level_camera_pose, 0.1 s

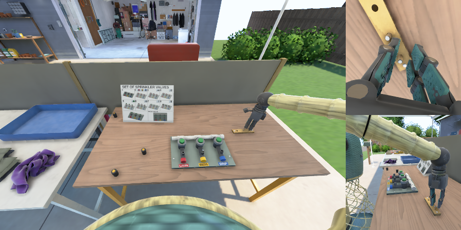R 560 613 587, 0 100 0, 62 0 78, 23. Base. Head 0 41. Camera 665, 0 65 76, 100 0 0
R640653397500600500562500578023 B500500500 E500500

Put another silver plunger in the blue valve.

R640656397500600500562500578023
